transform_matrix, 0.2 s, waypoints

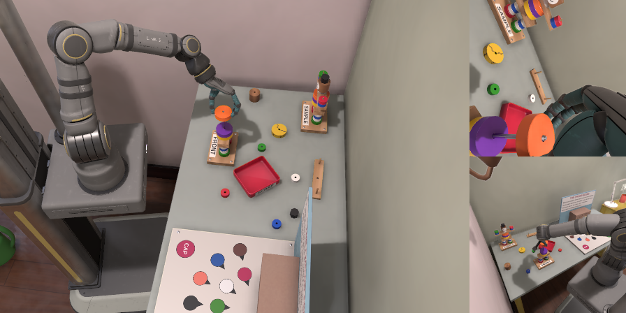R 427 135 956, -8 -40 -91, 98 -20 0, 47, tips 12 10 105, 18 70 105, 4 69 105. Base. Camera 399 -717 1961, 4 56 -83, 100 -8 -1
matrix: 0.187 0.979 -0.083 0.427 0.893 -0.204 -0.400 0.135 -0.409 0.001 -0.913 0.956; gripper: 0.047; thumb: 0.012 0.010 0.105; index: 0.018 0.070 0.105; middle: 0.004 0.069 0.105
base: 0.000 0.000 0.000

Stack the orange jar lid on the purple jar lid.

matrix: 0.187 0.979 -0.083 0.427 0.893 -0.204 -0.401 0.135 -0.409 0.001 -0.912 0.899; gripper: 0.032; thumb: 0.012 0.017 0.104; index: 0.018 0.066 0.105; middle: 0.003 0.066 0.105
base: 0.000 0.001 0.000
